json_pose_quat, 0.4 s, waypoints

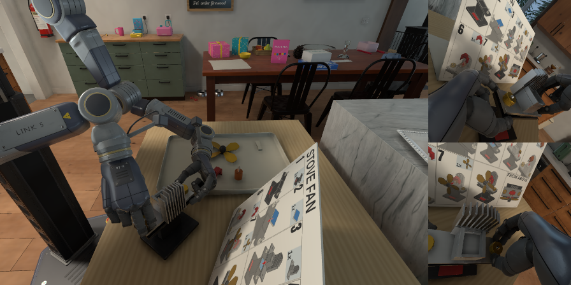R 539 -57 113, 0 0 -100, 81 -59 0, 21, tips 13 29 123, 24 65 124, 7 66 124, -10 40 62, -21 40 56. L 561 60 83, -19 -97 -17, -98 20 0, 28, tips 17 -19 124, 16 -79 125, 7 -45 63, -10 -43 56, -22 -42 51. Base. Camera 801 -249 497, -37 74 -56, 90 45 -1
{"right": {"position": [0.539, -0.057, 0.113], "rotation": [0.002, -0.892, -0.453, -0.002], "gripper": 0.021, "thumb": [0.013, 0.029, 0.123], "index": [0.024, 0.065, 0.124], "middle": [0.007, 0.066, 0.124], "ring": [-0.010, 0.040, 0.062], "little": [-0.021, 0.040, 0.056]}, "left": {"position": [0.561, 0.060, 0.083], "rotation": [0.498, 0.485, -0.591, 0.408], "gripper": 0.028, "thumb": [0.017, -0.019, 0.124], "index": [0.016, -0.079, 0.125], "middle": [0.007, -0.045, 0.063], "ring": [-0.010, -0.043, 0.056], "little": [-0.022, -0.042, 0.051]}, "base": [0.000, 0.000, 0.000]}

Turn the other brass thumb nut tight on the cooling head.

{"right": {"position": [0.539, -0.059, 0.113], "rotation": [0.002, -0.692, -0.722, -0.001], "gripper": 0.016, "thumb": [0.015, 0.032, 0.124], "index": [0.023, 0.065, 0.125], "middle": [0.007, 0.062, 0.125], "ring": [-0.010, 0.040, 0.066], "little": [-0.021, 0.039, 0.060]}, "left": {"position": [0.561, 0.060, 0.084], "rotation": [0.499, 0.486, -0.591, 0.408], "gripper": 0.013, "thumb": [0.021, -0.053, 0.113], "index": [0.019, -0.045, 0.115], "middle": [0.007, -0.044, 0.063], "ring": [-0.011, -0.043, 0.056], "little": [-0.021, -0.042, 0.051]}}
